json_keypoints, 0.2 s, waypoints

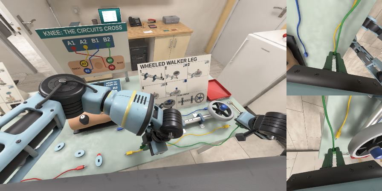R 366 -511 68, 39 -34 -86, 78 62 11, 12. L 310 -26 62, -5 38 -92, -99 -17 -2, 12. Base. Head -5 50. Camera 186 -7 557, 64 -5 -76, -8 -100 0
{"right": {"points": [319.3, -470.0, 171.3, 353.3, -520.4, 66.6, 378.0, -500.8, 70.1]}, "left": {"points": [315.6, -70.8, 173.0, 294.0, -28.2, 61.7, 325.3, -22.9, 62.3]}, "base": [0.0, 0.0, 0.000], "head": [-0.085, 0.871]}

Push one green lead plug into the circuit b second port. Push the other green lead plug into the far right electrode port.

{"right": {"points": [331.2, -440.9, 217.7, 364.8, -475.7, 107.5, 381.4, -465.2, 111.0]}, "left": {"points": [339.8, -26.8, 194.1, 325.6, 5.1, 78.8, 345.4, 8.6, 79.1]}, "base": [-0.3, -0.3, 0.000], "head": [-0.082, 0.870]}
